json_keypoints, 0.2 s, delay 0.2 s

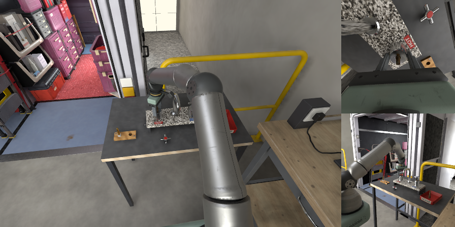R 682 114 112, 0 0 -100, -86 51 0, 50. Base. Head -8 44. Camera 14 138 735, 71 -11 -70, -15 -99 0
{"arm": {"points": [682.4, 114.0, 231.5, 712.2, 96.1, 111.5, 652.3, 131.8, 111.6]}, "base": [0.0, 0.0, 0.000], "head": [-0.147, 0.770]}

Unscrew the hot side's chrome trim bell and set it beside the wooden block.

{"arm": {"points": [682.4, 114.9, 233.4, 710.0, 126.6, 113.5, 654.9, 103.4, 113.4]}, "base": [0.0, 0.2, 0.000]}
